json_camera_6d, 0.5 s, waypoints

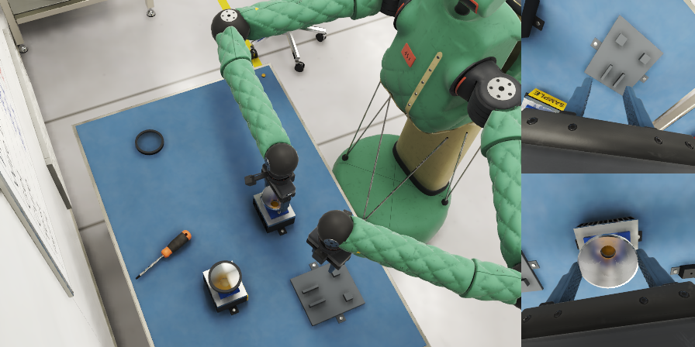R 45 67 1871, -5 50 87, -49 -77 41, 80. L 170 235 1716, -5 50 87, 71 62 -32, 48. Base. Camera 1766, 5 -50 -87
{"right": {"position": [0.045, 0.067, 1.871], "rotation": [-0.871, 0.402, -0.282, -0.489, -0.769, 0.413], "gripper": 0.080}, "left": {"position": [0.170, 0.235, 1.716], "rotation": [0.698, -0.604, 0.384, 0.715, 0.623, -0.319], "gripper": 0.048}, "base": [0.000, 0.000, 0.000]}

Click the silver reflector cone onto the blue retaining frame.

{"right": {"position": [0.045, 0.072, 1.881], "rotation": [-0.871, 0.403, -0.282, -0.489, -0.769, 0.412], "gripper": 0.075}, "left": {"position": [0.170, 0.235, 1.716], "rotation": [0.698, -0.604, 0.385, 0.715, 0.622, -0.319], "gripper": 0.048}, "base": [0.000, 0.000, 0.000]}
